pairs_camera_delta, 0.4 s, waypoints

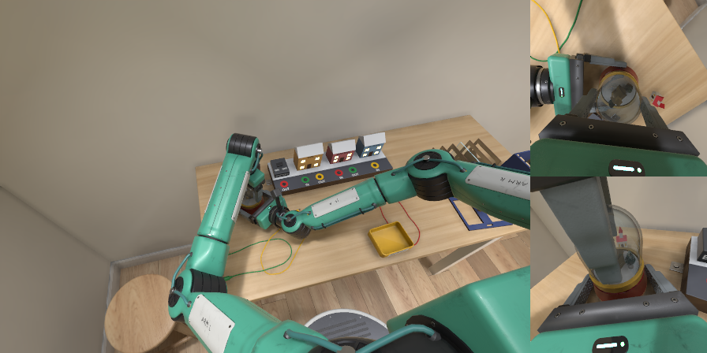R -49 86 925, -68 -27 68, 68 -60 43, 96. L -55 46 876, 1 59 81, -74 -54 41, 80. Base. Camera 817, -1 -59 -81

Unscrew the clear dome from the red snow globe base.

R: position x=+1 y=-1 z=+2 rotation rx=+0.1 ry=-0.1 rz=+0.3 grip=-10 | L: position x=+0 y=+2 z=+0 rotation rx=-0.1 ry=-0.1 rz=+0.0 grip=+16 | base forward=+0 left=+0 turn_left=+0.0
